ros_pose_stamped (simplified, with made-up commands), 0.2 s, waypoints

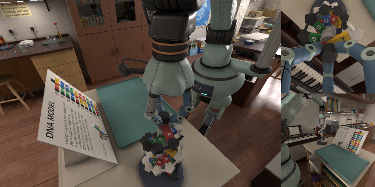R 571 150 282, 0 0 -100, -100 -6 0, 22, tips 0 -18 146, 17 10 146, -17 10 146. Base. Camera 754 290 520, -51 -62 -60, -75 66 -5
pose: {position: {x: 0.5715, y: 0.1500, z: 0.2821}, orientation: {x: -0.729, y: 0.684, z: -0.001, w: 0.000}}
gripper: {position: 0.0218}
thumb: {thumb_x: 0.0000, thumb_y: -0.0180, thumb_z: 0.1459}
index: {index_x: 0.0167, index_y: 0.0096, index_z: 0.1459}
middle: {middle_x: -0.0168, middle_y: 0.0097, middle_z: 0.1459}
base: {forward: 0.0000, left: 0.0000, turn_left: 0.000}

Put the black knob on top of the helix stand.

pose: {position: {x: 0.5715, y: 0.1500, z: 0.2781}, orientation: {x: -0.729, y: 0.684, z: -0.002, w: 0.001}}
gripper: {position: 0.0070}
thumb: {thumb_x: 0.0000, thumb_y: -0.0098, thumb_z: 0.1421}
index: {index_x: 0.0057, index_y: 0.0016, index_z: 0.1399}
middle: {middle_x: -0.0048, middle_y: 0.0047, middle_z: 0.1399}
